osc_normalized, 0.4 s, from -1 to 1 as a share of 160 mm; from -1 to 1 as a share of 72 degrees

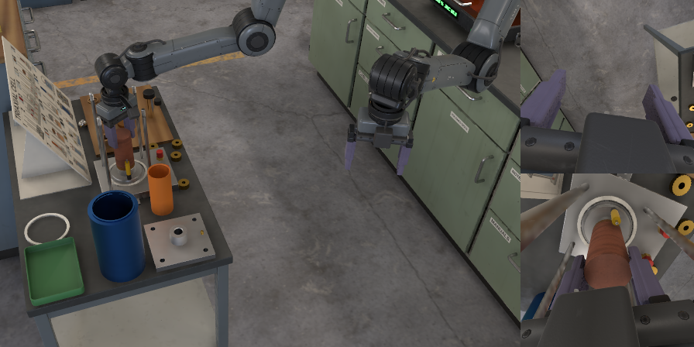R 192 -682 155, 0 0 -100, -84 54 0, 49. L 460 -55 382, 0 0 -100, 0 -100 0, 94. Base. Camera 1417 -209 1191, -74 -6 -67, -11 99 4

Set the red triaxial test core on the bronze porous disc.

[-0.001, 0.003, -0.009, 0.000, 0.000, 0.000, -0.37, 0.000, 0.000, 0.000, 0.000, 0.000, 0.000, -1.00, 0.000, 0.000, 0.000]
